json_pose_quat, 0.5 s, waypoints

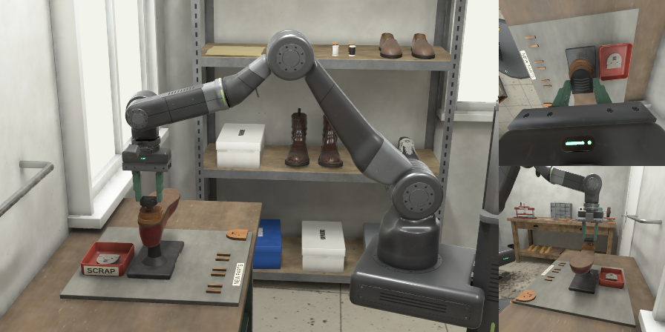R 668 189 214, 0 0 -100, 96 29 0, 42. Camera -157 1506 817, 37 -87 -32, -92 -39 0
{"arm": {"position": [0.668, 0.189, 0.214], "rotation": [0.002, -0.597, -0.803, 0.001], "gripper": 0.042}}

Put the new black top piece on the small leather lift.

{"arm": {"position": [0.668, 0.188, 0.207], "rotation": [0.002, -0.589, -0.808, 0.001], "gripper": 0.033}}
